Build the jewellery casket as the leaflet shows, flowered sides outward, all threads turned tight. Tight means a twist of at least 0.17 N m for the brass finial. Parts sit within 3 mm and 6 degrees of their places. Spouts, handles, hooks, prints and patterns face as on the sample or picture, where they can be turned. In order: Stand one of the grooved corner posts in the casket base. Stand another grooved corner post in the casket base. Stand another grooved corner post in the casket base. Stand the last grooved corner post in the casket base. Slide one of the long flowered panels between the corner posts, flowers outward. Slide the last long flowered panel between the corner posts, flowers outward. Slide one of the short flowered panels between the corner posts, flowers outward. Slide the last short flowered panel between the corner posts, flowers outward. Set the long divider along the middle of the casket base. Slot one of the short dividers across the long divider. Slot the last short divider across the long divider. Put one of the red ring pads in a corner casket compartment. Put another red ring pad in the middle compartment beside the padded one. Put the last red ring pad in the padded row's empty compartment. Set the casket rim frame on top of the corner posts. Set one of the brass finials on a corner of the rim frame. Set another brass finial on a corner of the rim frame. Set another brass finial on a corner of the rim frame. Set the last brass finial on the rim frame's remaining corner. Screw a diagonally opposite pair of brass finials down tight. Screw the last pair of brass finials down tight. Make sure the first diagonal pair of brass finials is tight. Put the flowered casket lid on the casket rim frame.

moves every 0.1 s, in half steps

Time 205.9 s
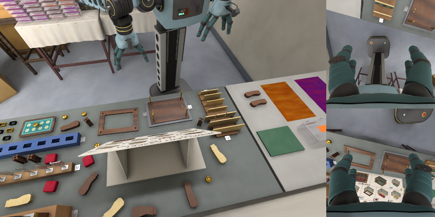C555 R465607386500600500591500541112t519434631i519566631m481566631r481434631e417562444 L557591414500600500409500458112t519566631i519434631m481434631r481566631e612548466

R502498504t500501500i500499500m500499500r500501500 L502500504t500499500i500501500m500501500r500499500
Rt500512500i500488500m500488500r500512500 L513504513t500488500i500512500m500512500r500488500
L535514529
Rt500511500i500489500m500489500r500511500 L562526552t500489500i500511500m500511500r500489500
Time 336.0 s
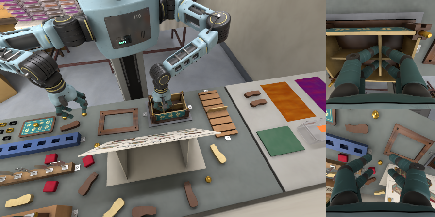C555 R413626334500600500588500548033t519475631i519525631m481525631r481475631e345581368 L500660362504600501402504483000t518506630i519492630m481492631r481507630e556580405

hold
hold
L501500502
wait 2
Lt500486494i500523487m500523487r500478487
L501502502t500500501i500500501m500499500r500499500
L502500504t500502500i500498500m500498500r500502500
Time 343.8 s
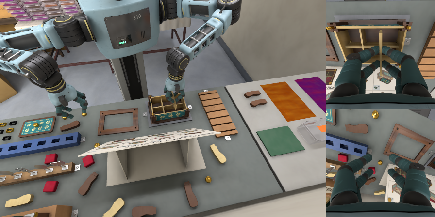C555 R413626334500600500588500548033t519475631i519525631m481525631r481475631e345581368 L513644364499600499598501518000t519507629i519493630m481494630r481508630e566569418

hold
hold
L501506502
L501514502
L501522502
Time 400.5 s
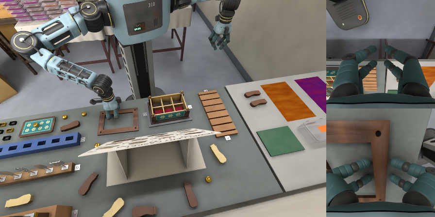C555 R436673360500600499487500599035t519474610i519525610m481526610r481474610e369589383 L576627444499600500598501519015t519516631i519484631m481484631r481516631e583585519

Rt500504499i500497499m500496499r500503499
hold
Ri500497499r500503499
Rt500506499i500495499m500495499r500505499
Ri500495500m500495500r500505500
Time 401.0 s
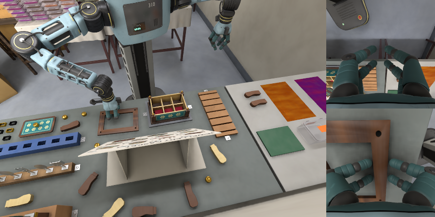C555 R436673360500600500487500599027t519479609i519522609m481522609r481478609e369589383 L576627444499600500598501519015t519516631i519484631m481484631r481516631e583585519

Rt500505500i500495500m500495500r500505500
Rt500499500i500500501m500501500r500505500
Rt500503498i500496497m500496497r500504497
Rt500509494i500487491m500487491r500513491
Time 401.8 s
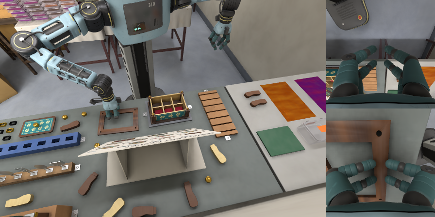C555 R436673360500600500487500599015t519485607i519516607m481516607r481485607e369589383 L576627444499600500598501519015t519516631i519484631m481484631r481516631e583585519

R498486501i500482486m500482486
R498478501
R499468503
R499464503
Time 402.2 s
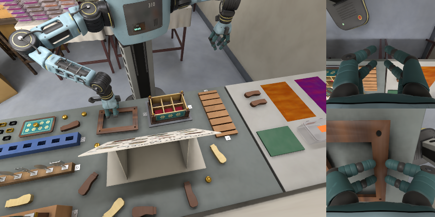C555 R436669360500600499487501599015t519484607i519516607m481516607r481484607e368588384 L576627444499600500598501519015t519516631i519484631m481484631r481516631e583585519

R499472503
R500484500
hold
hold
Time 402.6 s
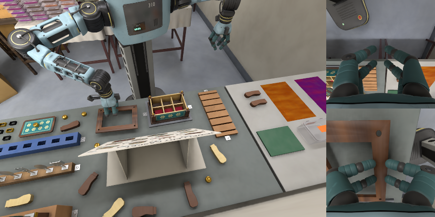C555 R436666360500600500487500599015t519484607i519516607m481516607r481484607e367587385 L576627444499600500598501519015t519516631i519484631m481484631r481516631e583585519

hold
R509476504
R519448506
R535416512500498500500
R550400515
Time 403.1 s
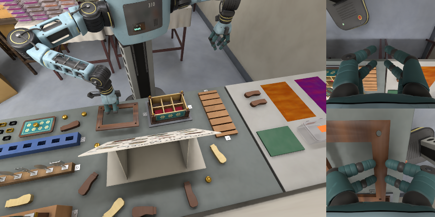C555 R439659361500600500487500599015t519484607i519516607m481516607r481484607e368586384 L576627444499600500598501519015t519516631i519484631m481484631r481516631e583585519

R573402521500498500500e544496453
R598418525500496500500e567498433
R618446530e595504418
R632472534500496500500
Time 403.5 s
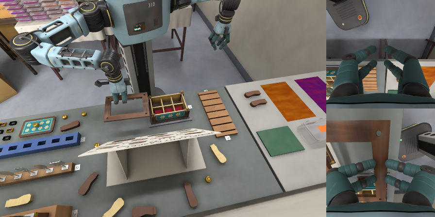C555 R454645365500600499485501599015t519484607i519516607m481516607r481484607e378586374 L576627444499600500598501519015t519516631i519484631m481484631r481516631e583585519

R638488538
R641496539499496498500
R641502539
R638508538500496496500e645512467
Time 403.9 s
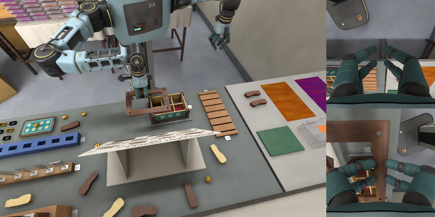C555 R478644371499600499483500599015t519484607i519516607m481516607r481484607e402589362 L576627444499600500598501519015t519516631i519484631m481484631r481516631e583585519

R624512534500496496500
R607516529500496496500
R570526519
R537534511499498498500
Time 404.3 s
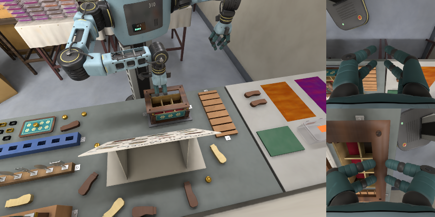C555 R497646376499600500481500598015t519484607i519516607m481516607r481484607e422591360 L576627444499600500598501519015t519516631i519484631m481484631r481516631e583585519

R513528503
hold
hold
hold
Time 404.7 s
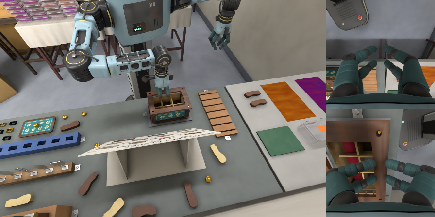C555 R499650376500600499480501598015t519484607i519516607m481516607r481484607e424593361 L576627444499600500598501519015t519516631i519484631m481484631r481516631e583585519

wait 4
R496500500
hold
hold
R496498502
hold
hold
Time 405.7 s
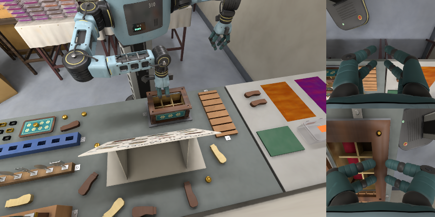C555 R499650376500600499480501598015t519484607i519516607m481516607r481484607e424593361 L576627444499600500598501519015t519516631i519484631m481484631r481516631e583585519

R498506501
R498512501
R498516501
R498514501499500498500
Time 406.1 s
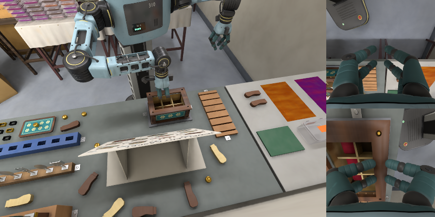C555 R499652376500600499480501598015t519484607i519516607m481516607r481484607e424593361 L576627444499600500598501519015t519516631i519484631m481484631r481516631e583585519

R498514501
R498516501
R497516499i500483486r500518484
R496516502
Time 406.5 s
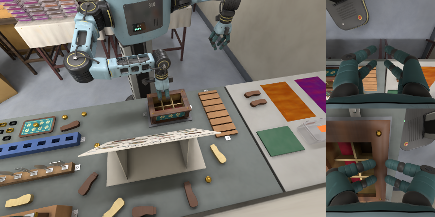C555 R499655376500600499480501598015t519484607i519516607m481516607r481484607e424595361 L576627444499600500598501519015t519516631i519484631m481484631r481516631e583585519

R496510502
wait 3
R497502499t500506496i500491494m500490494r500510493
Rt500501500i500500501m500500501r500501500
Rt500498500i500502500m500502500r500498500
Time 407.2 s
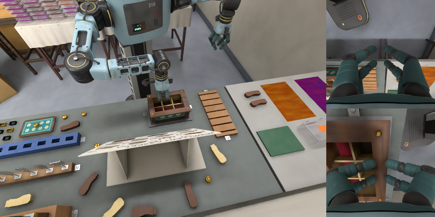C555 R499656376501600499480501598015t519484607i519516607m481516607r481484607e423595361 L576627444499600500598501519015t519516631i519484631m481484631r481516631e583585519

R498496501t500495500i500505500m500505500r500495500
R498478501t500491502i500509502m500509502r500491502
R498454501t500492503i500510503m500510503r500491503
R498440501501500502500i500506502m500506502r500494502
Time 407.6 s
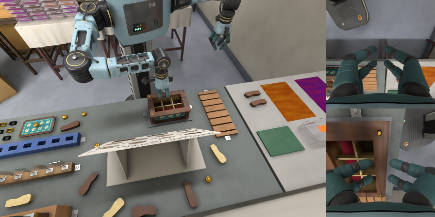C555 R499652376501600499480501598032t519476609i519524609m481524609r481476609e423594361 L576627444499600500598501519015t519516631i519484631m481484631r481516631e583585519

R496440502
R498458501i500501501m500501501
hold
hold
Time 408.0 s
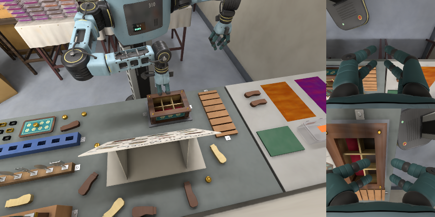C555 R499645376500600499480500598035t519475610i519526610m481526610r481475610e424591360 L576627444499600500598501519015t519516631i519484631m481484631r481516631e583585519

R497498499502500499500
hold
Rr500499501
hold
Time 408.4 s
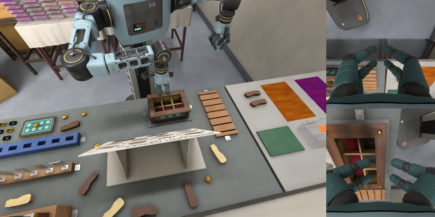C555 R499645376500600500480500598035t519475610i519526610m481526610r481474610e424591360 L576627444499600500598501519015t519516631i519484631m481484631r481516631e583585519

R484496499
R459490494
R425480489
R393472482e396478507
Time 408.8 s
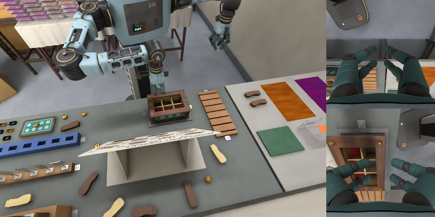C555 R491643375500600500480500598035t519475610i519526610m481526610r481474610e418590360 L576627444499600500598501519015t519516631i519484631m481484631r481516631e583585519

R371466480
R359464477
R353464475
R352462474
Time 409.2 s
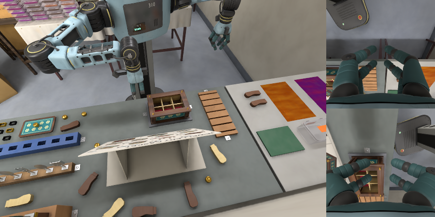C555 R468637370501600500480500598035t519475610i519526610m481526610r481474610e394586365 L576627444499600500598501519015t519516631i519484631m481484631r481516631e583585519

R351462476
R351462476
R354462477
R361464478
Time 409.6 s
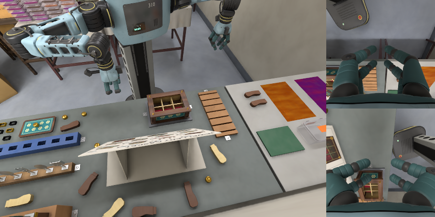C555 R443630366501600500480500598035t519475610i519526610m481526610r481474610e370582381 L576627444499600500598501519015t519516631i519484631m481484631r481516631e583585519

R381470482499500503500
R405476485
R436484489
R466490495
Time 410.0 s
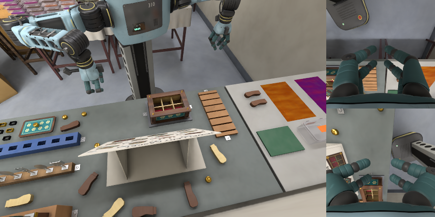C555 R428627363501600500480500598035t519475610i519526610m481526610r481474610e359579396 L576627444499600500598501519015t519516631i519484631m481484631r481516631e583585519

hold
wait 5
R499500503
hold
hold
